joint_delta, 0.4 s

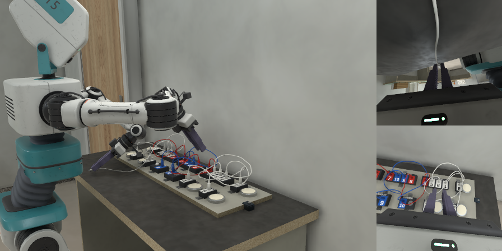R joints 92 55 -90 116 59 -75 65, 555 -234 180, 58 -1 -82, 0 -100 2, 18. L joints 85 24 -118 87 118 -103 35, 278 214 37, -72 35 -60, -43 -90 -1, 11. Torso joints 356. Base. Camera -234 -1322 554, 55 81 -21, 82 -56 -3

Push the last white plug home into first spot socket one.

R497500498500496503502500 L623597549611487514541490 T503 B500500500
